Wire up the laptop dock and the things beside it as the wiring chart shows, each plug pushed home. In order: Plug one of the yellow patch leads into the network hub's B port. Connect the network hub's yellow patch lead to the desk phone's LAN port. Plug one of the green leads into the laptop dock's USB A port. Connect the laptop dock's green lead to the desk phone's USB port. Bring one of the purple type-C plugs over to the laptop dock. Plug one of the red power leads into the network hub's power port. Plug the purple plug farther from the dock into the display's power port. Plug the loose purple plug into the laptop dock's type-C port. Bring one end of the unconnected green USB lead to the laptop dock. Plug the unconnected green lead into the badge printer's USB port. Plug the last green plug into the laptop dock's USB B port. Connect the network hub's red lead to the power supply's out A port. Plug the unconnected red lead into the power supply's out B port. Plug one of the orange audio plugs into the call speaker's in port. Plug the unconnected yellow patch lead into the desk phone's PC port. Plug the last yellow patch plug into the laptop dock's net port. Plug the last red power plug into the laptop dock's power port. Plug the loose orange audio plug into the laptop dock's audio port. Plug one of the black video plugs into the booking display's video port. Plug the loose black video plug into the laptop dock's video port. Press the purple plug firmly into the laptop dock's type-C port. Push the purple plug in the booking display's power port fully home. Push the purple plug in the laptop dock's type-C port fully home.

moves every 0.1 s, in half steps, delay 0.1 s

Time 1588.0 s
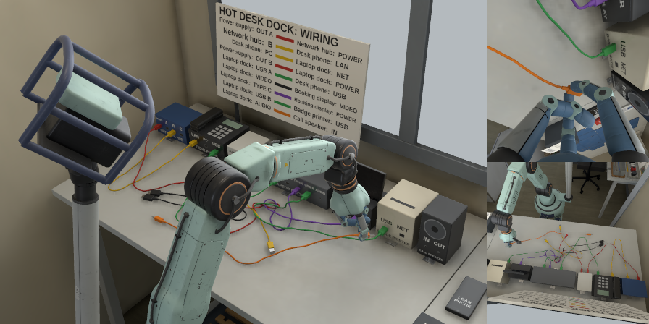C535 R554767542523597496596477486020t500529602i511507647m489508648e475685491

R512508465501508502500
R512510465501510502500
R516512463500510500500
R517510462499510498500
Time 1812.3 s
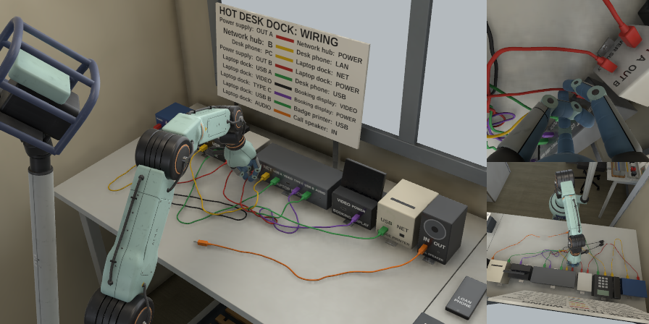C535 R485783629518596521563472573015t500528602i508496645m490498646e441696540

Ri509512501m493510501
Rm494507501
hold
hold
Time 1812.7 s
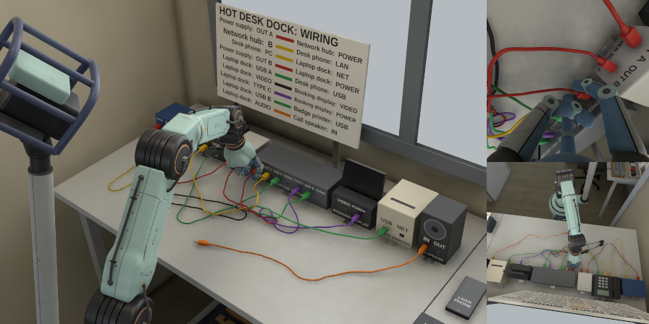C535 R485783629518596521563472573027t500529602i516508646m484508647e441696539

hold
hold
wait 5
R494484494
R486466485500498500500
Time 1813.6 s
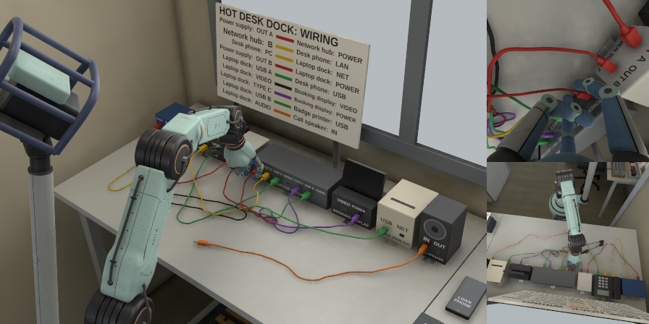C535 R485783629518596521563472573028t500529602i517509647m484509647e441696539

R473450462500492500500
R462444439498480501500
R458458425498460501500
R463474420497438502500
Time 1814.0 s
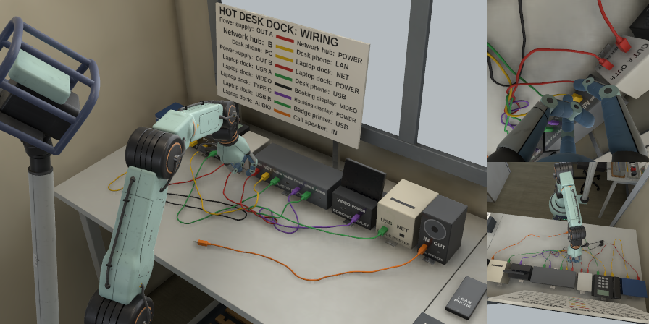C535 R479773621516596522557472577028t500528602i517509647m484509647e437688530

R469486423496426500500
R472494428496422500500
R471498431497420502500
R473498434497420502500
